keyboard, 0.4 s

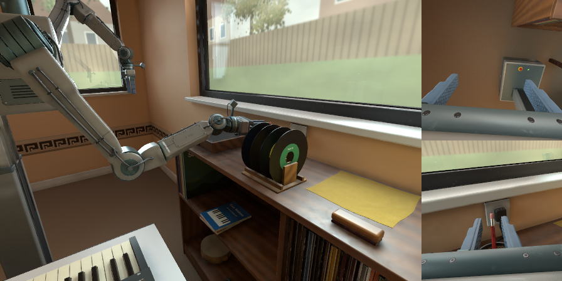R 216 214 895, 97 7 24, 24 0 -97, 31. L -473 89 1308, 0 100 0, 53 0 -85, 110. Camera 355, -1 30 95, 100 3 0

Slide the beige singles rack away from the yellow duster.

R> a55 r5 s23 j1
